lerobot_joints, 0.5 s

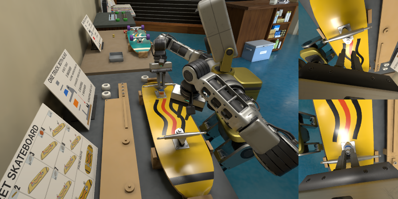R joints 108 45 -80 123 117 -87 -20, 319 -93 139, -3 26 -97, 98 19 2, 13. L joints 145 76 -104 123 -48 102 -59, 278 257 206, 3 -26 -97, 91 -40 14, 19. Torso joints 270. Base. Camera 432 802 645, -4 -83 -56, -100 6 -1
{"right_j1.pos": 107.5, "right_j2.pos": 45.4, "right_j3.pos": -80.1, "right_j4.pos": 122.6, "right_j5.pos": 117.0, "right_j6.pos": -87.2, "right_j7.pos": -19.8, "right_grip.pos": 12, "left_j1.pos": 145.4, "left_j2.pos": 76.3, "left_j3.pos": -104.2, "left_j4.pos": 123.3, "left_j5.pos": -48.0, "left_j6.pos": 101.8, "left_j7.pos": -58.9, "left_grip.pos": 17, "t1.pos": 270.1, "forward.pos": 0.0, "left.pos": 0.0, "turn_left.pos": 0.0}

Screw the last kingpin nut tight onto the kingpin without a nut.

{"right_j1.pos": 109.6, "right_j2.pos": 45.7, "right_j3.pos": -82.3, "right_j4.pos": 122.8, "right_j5.pos": 117.8, "right_j6.pos": -85.8, "right_j7.pos": 3.6, "right_grip.pos": 0, "left_j1.pos": 145.4, "left_j2.pos": 76.2, "left_j3.pos": -104.1, "left_j4.pos": 123.2, "left_j5.pos": -47.9, "left_j6.pos": 101.8, "left_j7.pos": -58.9, "left_grip.pos": 17, "t1.pos": 269.8, "forward.pos": -0.1, "left.pos": -0.1, "turn_left.pos": 0.0}
